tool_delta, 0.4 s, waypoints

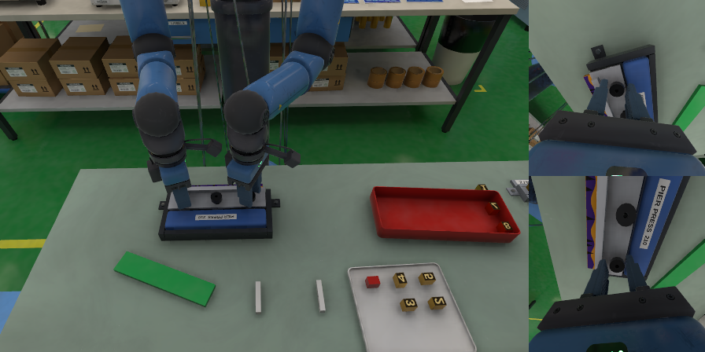R -185 567 454, 0 100 0, 35 1 -94, 33. L -34 566 457, 0 100 0, -41 0 -91, 33. Base. Camera 631, 0 74 67, 100 0 0

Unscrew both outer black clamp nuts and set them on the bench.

R500499499500501558467 L499500501500500557467 B500500500
